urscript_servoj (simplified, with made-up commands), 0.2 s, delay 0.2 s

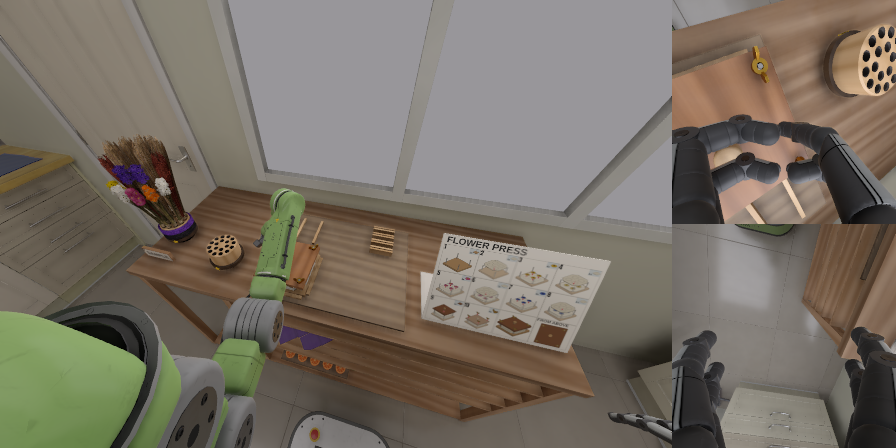R joints 66 -26 95 47 115 154 36, 237 -553 153, 0 0 -100, 98 22 0, 126, tips 18 -74 147, 18 74 147, -18 74 147, -18 -74 147. L joints 9 0 68 41 23 -132 -81, 540 377 128, -2 42 -91, 38 84 38, 0, tips 0 0 147, 18 -11 108, -18 -11 108, -18 11 109. Torso joints 761. Base. Camera 111 20 752, 69 18 -70, 25 -97 0
right: servoj([1.1580, -0.4574, 1.6507, 0.8159, 2.0049, 2.6869, 0.6241])
right: rq_move(0)
right: set_thumb([0.018, -0.074, 0.147])
right: set_index([0.018, 0.074, 0.147])
right: set_middle([-0.018, 0.074, 0.147])
right: set_ring([-0.018, -0.074, 0.147])
left: servoj([0.1597, -0.0046, 1.1926, 0.7187, 0.3960, -2.3017, -1.4088])
left: rq_move(255)
left: set_thumb([0.000, 0.000, 0.147])
left: set_index([0.018, -0.011, 0.108])
left: set_middle([-0.018, -0.011, 0.108])
left: set_ring([-0.018, 0.011, 0.109])
set_torso([0.761])
set_base([0.000, 0.000, 0.0000])

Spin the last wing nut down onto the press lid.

right: servoj([1.1619, -0.4610, 1.6537, 0.8169, 2.0057, 2.6872, 0.6205])
left: servoj([0.1255, 0.4190, 0.8923, 0.4833, 0.3043, -2.1419, -1.4291])
left: set_middle([-0.018, -0.011, 0.109])
